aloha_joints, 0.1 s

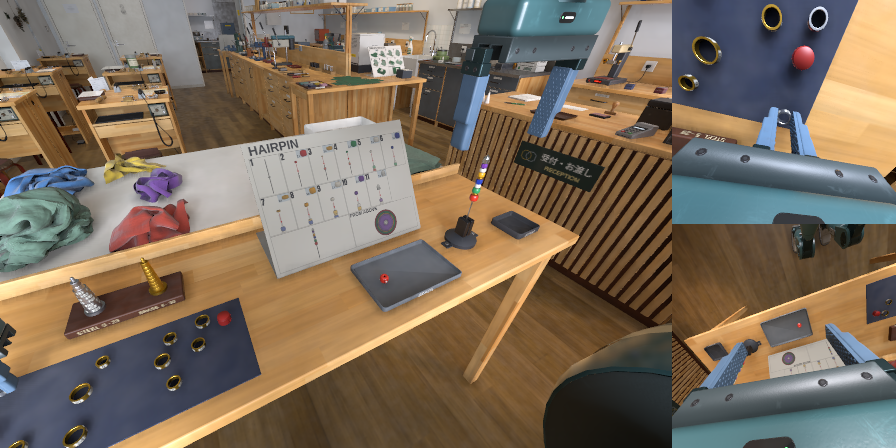R joints -6 128 33 102 -47 102 -150, 348 -332 371, 0 0 -100, 0 100 0, 110. L joints 102 60 -120 90 -84 71 -144, 481 376 27, 0 1 -100, -15 99 1, 18. Torso joints 384. Base. Camera 111 -31 475, 76 -29 -59, -36 -93 0
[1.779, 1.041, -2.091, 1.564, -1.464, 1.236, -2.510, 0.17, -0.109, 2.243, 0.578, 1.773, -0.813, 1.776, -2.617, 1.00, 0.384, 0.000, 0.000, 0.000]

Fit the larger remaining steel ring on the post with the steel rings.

[1.823, 1.008, -2.056, 1.547, -1.432, 1.309, -2.500, 0.08, -0.109, 2.242, 0.578, 1.772, -0.813, 1.776, -2.618, 1.00, 0.384, 0.000, 0.000, 0.000]
